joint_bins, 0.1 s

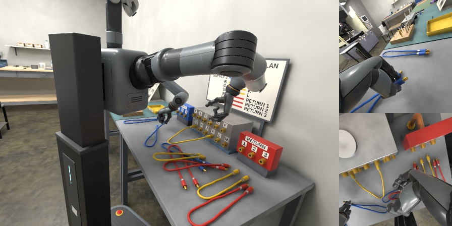R joints 106 125 -122 114 -60 77 -98, 368 -329 1054, -9 86 -49, 4 -49 -87, 48, tips 17 15 124, 26 79 125, 6 79 125, -13 40 67. L joints 93 16 -107 75 -85 97 3, 448 17 878, 14 9 -99, 27 -96 -5, 9, tips 16 -32 123, 24 -57 126, 6 -57 124, -13 -42 57. Torso joints 685. Base. Camera -397 -628 1279, 77 56 -30, 60 -80 8

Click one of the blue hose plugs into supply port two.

128 127 129 130 126 126 130 127 128 128 128 128 128 128 128 128 128 128 128 128 129 129 128 130 128 128 130 0 128 128 128 128 128 128 128 128 128 128 128 128 128 128 128 128
